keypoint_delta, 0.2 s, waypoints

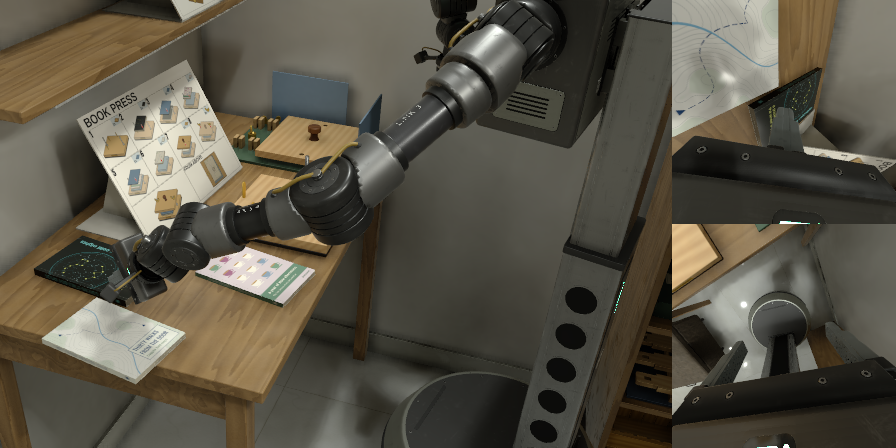R 282 642 1547, 0 100 0, 51 0 86, 110. L -356 791 1087, -59 63 51, -46 -77 44, 0. Base. Camera 854, 3 51 86, 100 -6 0

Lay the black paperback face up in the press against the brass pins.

R500500500 L487506546500493509504501506 B500500500
